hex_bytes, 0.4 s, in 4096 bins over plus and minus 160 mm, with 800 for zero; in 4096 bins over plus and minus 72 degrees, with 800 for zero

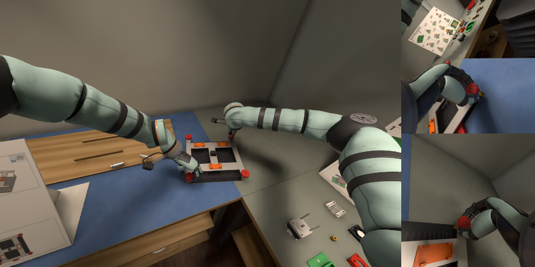R 168 437 483, -2 100 0, 50 1 86, 24, tips 12 21 104, 20 57 105, 5 58 105. L -22 435 257, 1 100 1, -98 1 18, 24, tips 13 -21 104, 20 -57 105, 5 -58 105. Base. Head -12 30. Camera 483, 3 66 75, 100 -4 0

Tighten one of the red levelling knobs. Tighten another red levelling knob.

8047FE7FB7F77FAB72E367FE7F380A80181180680380B80F8028148037FB805B78E2D7F58408107FF7F28017FE7EC810800800800800800
